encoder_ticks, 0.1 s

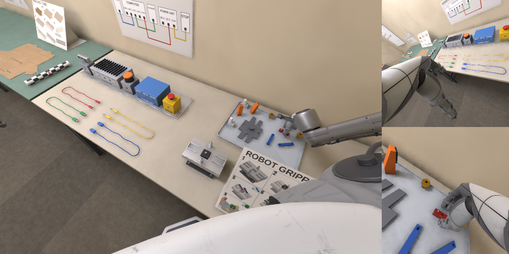R joints 33 88 -97 100 8 -42 139, 438 -644 28, 0 0 -100, 60 -80 0, 30, tips 15 27 134, 26 74 135, 7 74 135, -11 44 71. L joints 4 77 9 144 62 -85 51, 473 398 373, 0 0 -100, -100 0 0, 104, tips 9 10 133, 25 -112 135, 6 -113 135, -11 -113 131. Torso joints 837. Base. Camera 123 -23 726, 56 -18 -81, -30 -95 0
2428,3051,948,3183,2144,1574,3630,30,15,27,134,26,74,135,7,74,135,-11,44,71,2091,2920,2147,3687,2759,1077,2633,104,9,10,133,25,-112,135,6,-113,135,-11,-113,131,837,0,0,2048

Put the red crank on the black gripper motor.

2420,3039,951,3168,2136,1577,3636,23,16,32,134,26,69,135,7,69,135,-11,44,70,2093,2921,2144,3687,2758,1077,2634,104,9,10,133,25,-112,135,6,-113,135,-11,-113,131,837,0,0,2048
